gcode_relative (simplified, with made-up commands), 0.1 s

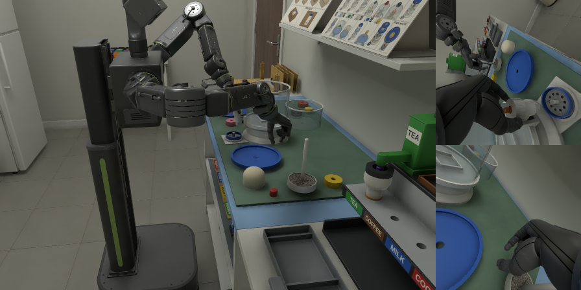R 502 -257 130, 0 0 -100, 95 32 0, 9, tips 13 24 105, 13 55 105, 6 36 62, -8 34 55, -18 34 49. L 419 26 143, 46 7 -88, -10 99 3, 19, tips 14 -17 104, 12 -60 105, 6 -37 53, -9 -36 47, -18 -35 43. Base. Camera 173 -1239 603, 12 89 -43, 99 -13 -1

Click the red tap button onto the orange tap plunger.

T1 G91 G1 X0.0 Y0.0 Z0.0 A0.0 B0.0 C0.0 S9.4
T2 G91 G1 X0.0 Y0.0 Z0.0 A0.0 B0.0 C-0.9 S4.2
